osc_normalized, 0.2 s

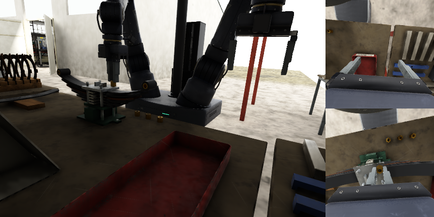R 390 -50 154, 0 0 -100, 8 100 0, 18. L 376 423 233, 0 0 -100, 0 100 0, 110. Base. Camera 914 484 258, -82 -49 -28, -53 85 5

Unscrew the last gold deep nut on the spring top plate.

[0.001, 0.004, 0.002, -0.001, 0.002, 0.693, 0.78, 0.000, 0.000, 0.000, 0.000, 0.000, 0.000, -1.00, 0.000, 0.000, 0.000]
